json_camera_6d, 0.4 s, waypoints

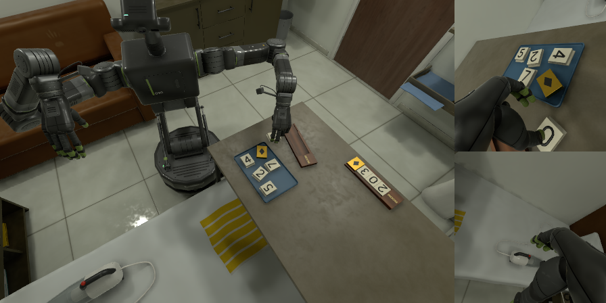R -443 -39 669, 1 53 85, 23 82 -52, 96, tips 15 -12 123, 21 106 124, 4 106 125, -13 107 122, -28 104 102. L 211 -79 982, 1 53 85, 11 -84 53, 48, tips 15 -15 125, 24 -78 126, 6 -79 126, -10 -40 66, -21 -39 58. Base. Camera 849, -1 -54 -84
{"right": {"position": [-0.443, -0.039, 0.669], "rotation": [0.973, -0.198, 0.116, 0.229, 0.822, -0.522], "gripper": 0.096, "thumb": [0.015, -0.012, 0.123], "index": [0.021, 0.106, 0.124], "middle": [0.004, 0.106, 0.125], "ring": [-0.013, 0.107, 0.122], "little": [-0.028, 0.104, 0.102]}, "left": {"position": [0.211, -0.079, 0.982], "rotation": [-0.994, -0.085, 0.063, 0.106, -0.841, 0.530], "gripper": 0.048, "thumb": [0.015, -0.015, 0.125], "index": [0.024, -0.078, 0.126], "middle": [0.006, -0.079, 0.126], "ring": [-0.010, -0.040, 0.066], "little": [-0.021, -0.039, 0.058]}, "base": [0.000, 0.000, 0.000]}

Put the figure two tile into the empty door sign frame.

{"right": {"position": [-0.443, -0.038, 0.668], "rotation": [0.973, -0.198, 0.115, 0.229, 0.822, -0.521], "gripper": 0.096, "thumb": [0.015, -0.012, 0.123], "index": [0.021, 0.106, 0.124], "middle": [0.004, 0.106, 0.125], "ring": [-0.013, 0.107, 0.122], "little": [-0.028, 0.104, 0.102]}, "left": {"position": [0.189, -0.036, 0.950], "rotation": [-0.691, -0.606, 0.394, 0.723, -0.586, 0.367], "gripper": 0.049, "thumb": [0.015, -0.015, 0.125], "index": [0.024, -0.078, 0.126], "middle": [0.006, -0.079, 0.126], "ring": [-0.010, -0.040, 0.066], "little": [-0.021, -0.039, 0.059]}, "base": [0.000, 0.000, 0.000]}
